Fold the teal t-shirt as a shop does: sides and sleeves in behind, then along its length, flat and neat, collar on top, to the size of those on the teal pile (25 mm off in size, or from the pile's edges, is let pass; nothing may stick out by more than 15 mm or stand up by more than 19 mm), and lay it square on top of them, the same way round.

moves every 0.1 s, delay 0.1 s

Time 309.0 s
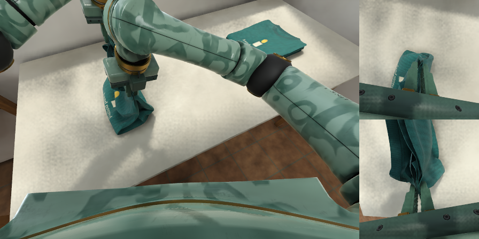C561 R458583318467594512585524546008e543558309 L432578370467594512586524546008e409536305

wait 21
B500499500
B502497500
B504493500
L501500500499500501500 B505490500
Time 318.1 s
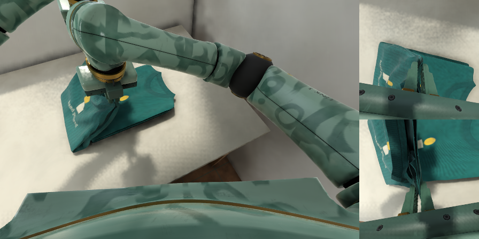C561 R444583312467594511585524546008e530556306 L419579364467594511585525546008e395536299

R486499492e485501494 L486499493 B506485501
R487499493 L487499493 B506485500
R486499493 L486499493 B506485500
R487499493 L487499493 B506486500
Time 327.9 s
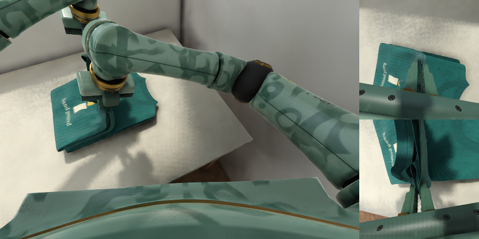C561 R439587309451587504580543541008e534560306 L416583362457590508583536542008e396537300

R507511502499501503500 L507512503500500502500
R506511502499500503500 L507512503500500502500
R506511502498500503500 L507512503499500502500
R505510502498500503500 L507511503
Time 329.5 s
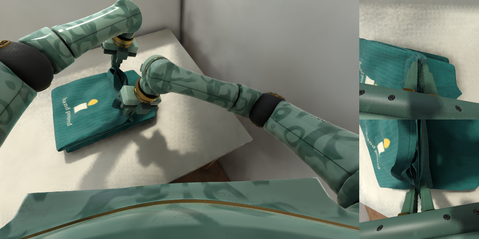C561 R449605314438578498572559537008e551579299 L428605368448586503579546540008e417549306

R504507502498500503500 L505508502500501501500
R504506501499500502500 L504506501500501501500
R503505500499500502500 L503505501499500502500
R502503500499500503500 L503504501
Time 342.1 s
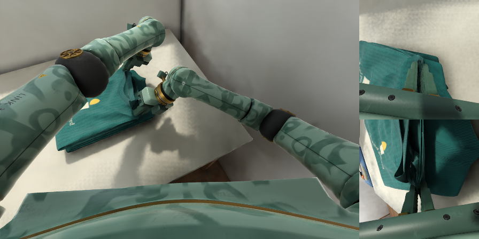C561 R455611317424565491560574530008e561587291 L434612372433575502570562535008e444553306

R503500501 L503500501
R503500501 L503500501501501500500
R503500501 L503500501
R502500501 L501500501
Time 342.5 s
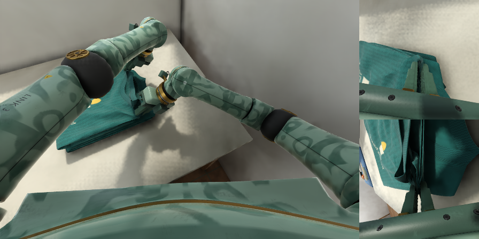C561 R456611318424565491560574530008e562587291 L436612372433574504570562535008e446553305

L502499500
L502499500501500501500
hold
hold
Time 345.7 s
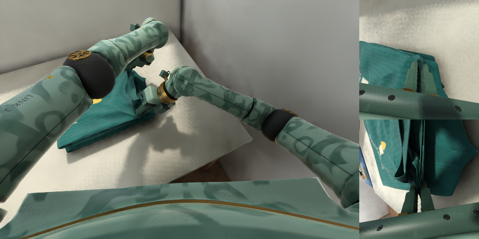C561 R456611318424565491560574531008e562587291 L436612373433574504570561536010e448553305

R497497498500499499518 L497498498501499499509
R498497498 L497498498
R499498499501499500503 L498498499500499500500
R500498500501499499500 L501498500501499499500
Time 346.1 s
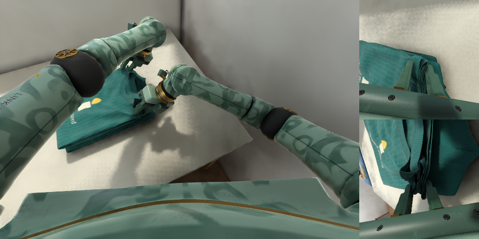C561 R456610317425566490560574531026e561586292 L435612372434575504571560537026e442553306

R502498501501500498504 L503499500502500498505
R505499502501500498500 L503500501503501498500
R506500503501500498503 L504500502503501498503
R507499503501500498500 L505500502502501498500
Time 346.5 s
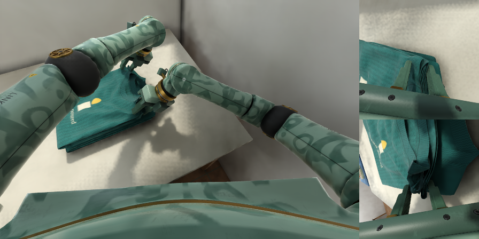C561 R457610318427567490561572533033e562585293 L436612372435576506572558539031e439553306

R507499503502500498500 L505499502502501498500
R507499504502500498500 L505499503502501498500
R508500504501500497500 L506499503502500498500
R509500504501500497500 L507500503502500498500
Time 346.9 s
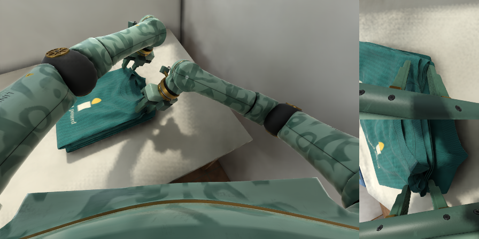C561 R460610320429570492564569535036e564583294 L438612374438578510574554540034e439553306

R510500504502500497500 L507500503503501498500
R510500505502500497500e504499500 L506500503503501498500
R510500505501500498500 L506500503502500498500
R510500505501500498500 L506499503502500498500
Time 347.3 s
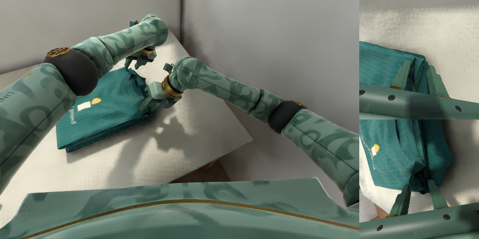C561 R464610322432573493567565536036e566583295 L441612375440579513576550541034e439553306

R510499505501500497500 L505499502502501498500
R508500504502500497500 L503500501502501498500
R507500504502500497503 L503500501502500497503
R507500503501500497500 L502498500502500498500
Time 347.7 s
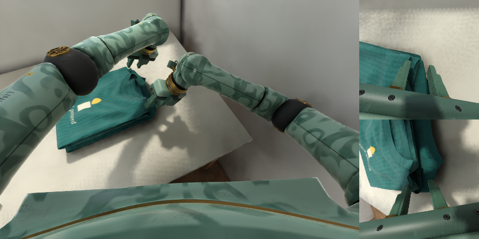C561 R468610324435576495569562537036e568581295 L443612376443581516578547542034e439552306

R506499503501500497500 L501495500502501498500
R503497502502500497500 L500492500
R502494501502500497500 L501490500502500499500
R503489500502500497500 L501488500502500498500
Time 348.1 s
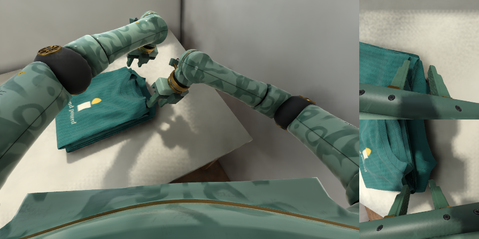C561 R470610325439579497572558538039e569579297 L444610377446582518580544542037e435552307

R503486501502500497500 L501487499502501498500
R501485501501500497500 L500488499502500499500
R501486500501500497500 L500490500502500498503
R502488500502500497500 L500491500
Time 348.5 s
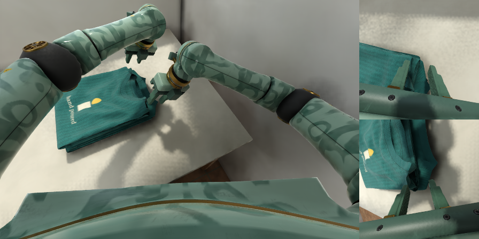C561 R471604326442582499575554540039e569575300 L444605377448583521581540543037e431550307

R502491501502499497500 L500494500501500499500
L501497500501500499500
hold
hold
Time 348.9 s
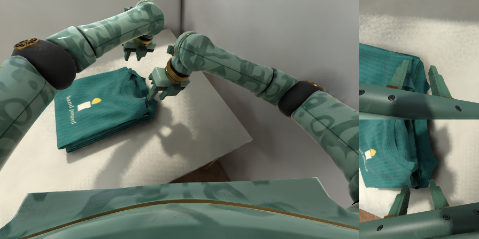C561 R472601326445584500576550541039e568572302 L444603377449583523582538544040e428549307

hold
R498500500 L500500497499500501500
R496500502500500501500 L501501494498500502500
R493501504 L502501490497500503500
R491501506499500501500 L503501487497499503500
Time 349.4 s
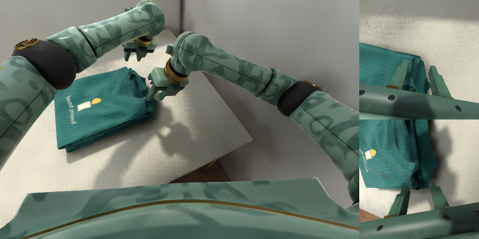C561 R471601327445583500576550541039e568572302 L444603376448583521581539543040e429549307

R490501507 L504502485497499503500
R489502508500501501503 L504502485497499503500
R490502508500501501500 L504502486497499502500
R491501506 L504502486497499502500
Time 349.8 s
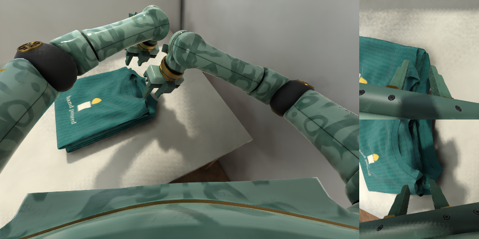C561 R467602330444583499575552540042e563572303 L446604370444581517579545542040e429550307

R493501505500500501500 L502501489497499503500
R495500503 L501500493497500503500
R498500501 L501500496
hold
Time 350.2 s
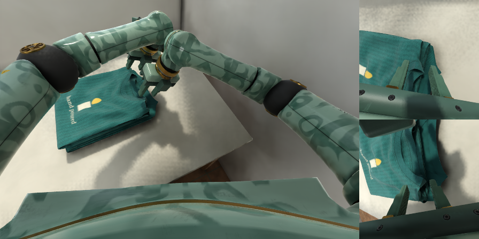C561 R464603332443582499575553540042e559572303 L447605365441580513576550541040e429551307

hold
hold
R499502499 L500502498
R499505498 L499505497
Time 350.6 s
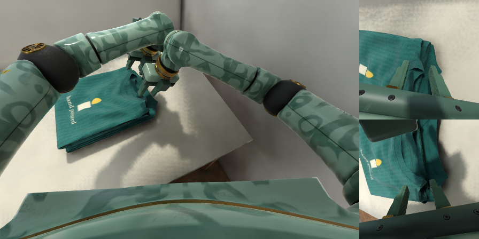C561 R463603332443582499575553540042e559572303 L447605365441580513576550541040e429551307

R498508497 L498508496
R498510497500500500497 L498510494500499500497
R498511497 L498511495
R498510498 L498510496
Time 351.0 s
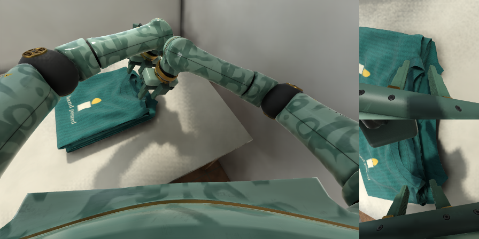C561 R463607332443582499575553540042e559574302 L446609363441580513576550541037e428553306

R499509499 L499508498
R500508499 L500507499
R500507499 L501507499
R500506500 L500506499
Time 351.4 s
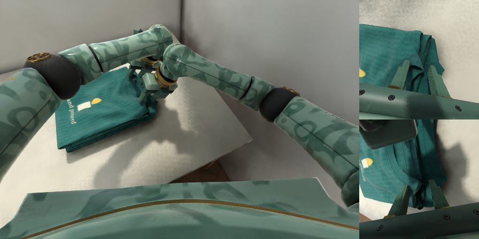C561 R462611331443582499575553540039e558576300 L446613362441580513576550541037e428555306

R500505500 L500504500
R500504500
L499501500
hold
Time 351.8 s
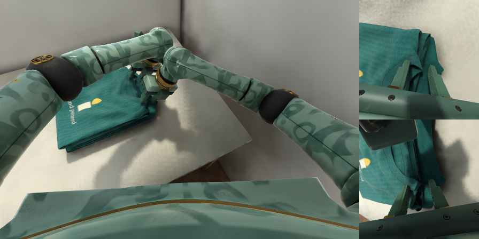C561 R462612331443582499575553540039e558577300 L446614363441580513576550541037e428556306

hold
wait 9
R499500499500500500496 L498499499500500500496
R498499498500500500490 L498498499500500500491e496496501
R497498498 L498498499e497495501
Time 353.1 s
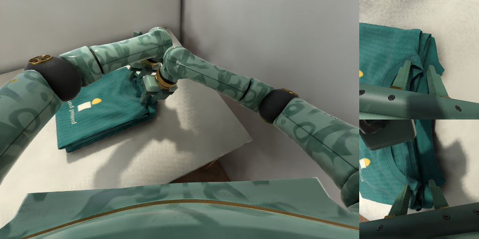C561 R462612331443582499575553540028e558577300 L445614362441580513576550541028e428556305

R497497498500500501494 L498497499500500500494
R498497498 L499498498
R498498498500500500495 L499498498500500500495
R498498499 L498498498
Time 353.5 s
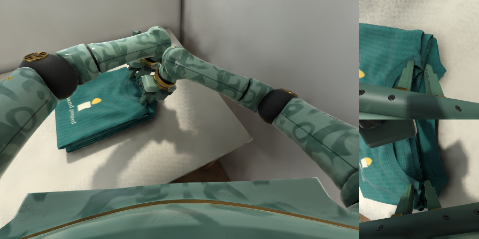C561 R461611331442582499575553540018e557577300 L445613362441580513576550541017e426555306

R498498498500500500494 L497498498500500500494
R497497498 L497498498
R497497498500500500496 L498498498500500500496
R498498498 L498498498
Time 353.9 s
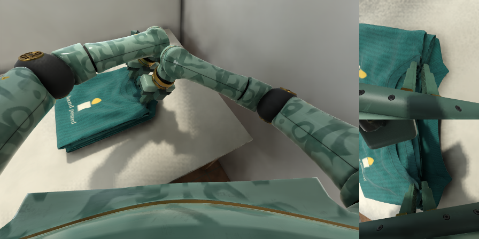C561 R460611330442582499575553540007e557577300 L444613361441580513576550541005e425554306

R498499499
R499499499 L499499499
hold
hold
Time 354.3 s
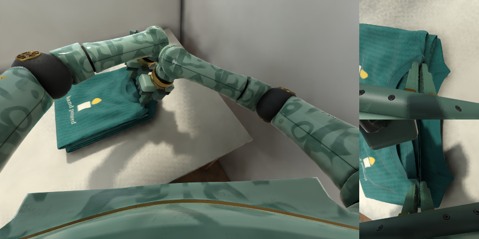C561 R459610330442582499575553540007e556576301 L443612361441580513576550541005e424554306

R500500500500500500495 L500499500500500500495
hold
hold
hold
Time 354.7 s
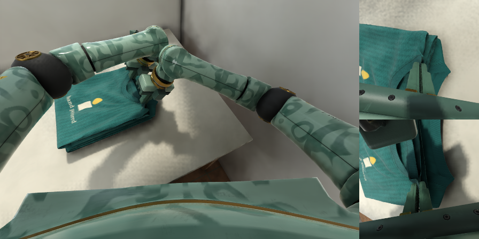C561 R459610330442582499574553540004e556576301 L443612361441580513576550541002e424554306

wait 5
R500499499500500500500 L500499500500500501500
R501499500499500501500 L501499500
R502499501 L502498501500500501500
R502499501499500501500 L502498501500501501500
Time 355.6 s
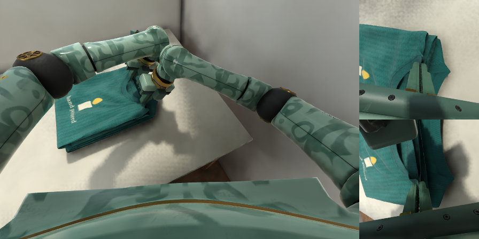C561 R459610330441581498574554540004e556576300 L443612361440579513576551541002e424554306

R503498501500500502500 L502498502500501502500
R503498502500500502500 L503498502
R504499502499500501500 L503497502500500501500
R504499502499500501500 L503498503500500501500
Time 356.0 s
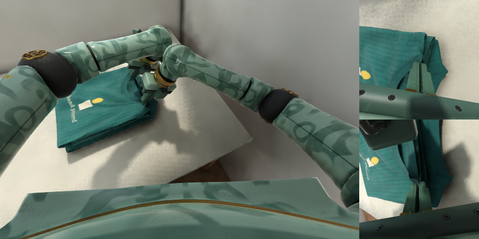C561 R460609331439579497572557539004e558577300 L444611362439578513575552540002e427554306

R503499502499500502500 L503499503500500501500
R504500502499500502500 L503500502500500502500
R504501502499500502500 L503500503
R504501503499500502500 L504500504500501502500
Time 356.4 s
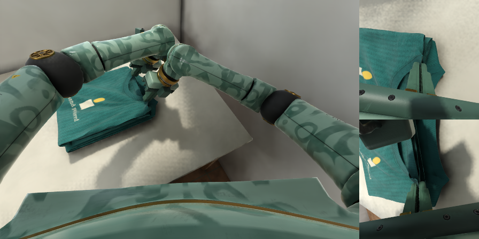C561 R462609332437578496571559538004e559577300 L446611363437577513574554540002e430554306

R505501503499501502500 L504501504
R505502503499501502500 L504501504500500501500
R505502502499500502500 L504501503499500501500
R505502502499500502500 L504501503499501502500
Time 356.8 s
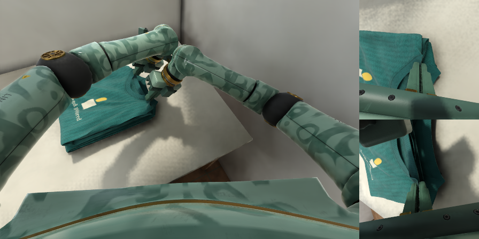C561 R464610333434575495569562537004e561579298 L447612365436576513573556539002e435554306

R504502502499500502500 L503501503500500502500
R503502502498500502500 L503501503500500501500
R503501501498500502500 L502501502500500501500
R502501501499500502500 L501500501500500502500
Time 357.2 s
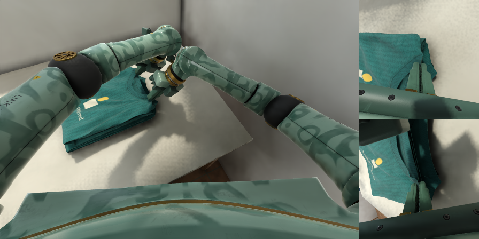C561 R465611334432573493566566535004e562580297 L449612367434574512572558538002e440554306

hold
hold
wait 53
R500500499500500500500 L500500499
R499500499 L499500499
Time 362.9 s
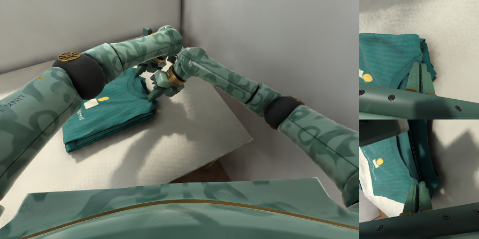C561 R466611334431572492565567535004e563581297 L449612367433573512571559538002e442555305

R498500498 L498500498499500501500
R497500497500500501500 L497500498
R496500497 L496500497
R495500497499500500500 L496500497
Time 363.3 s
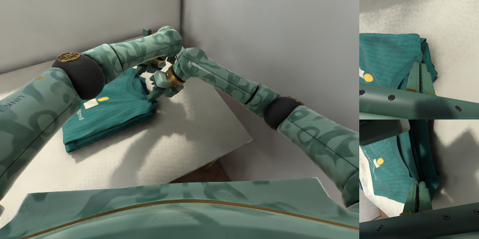C561 R465611333430571492564568535004e562581296 L448613366432573512571560538002e440555305

R494501496499500500500 L495500497499499501500
R494501496 L496500497
R495501497500500501500 L497500497
R495501497 L496500497499500500500
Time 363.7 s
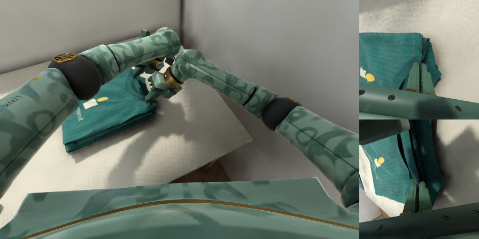C561 R463612333429570492564568535004e561581296 L446613365432572510570561538002e439555306

R496501497499500501500 L497500498
L498500499499500501500
L499499499
hold
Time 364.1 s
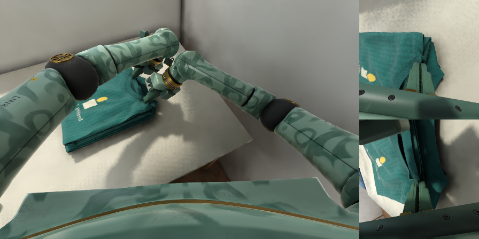C561 R462612332428569491563570534004e561582296 L445613365431572509570561537002e438555306

hold
hold
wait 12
L500500500501500500500
R501501500 L501500500
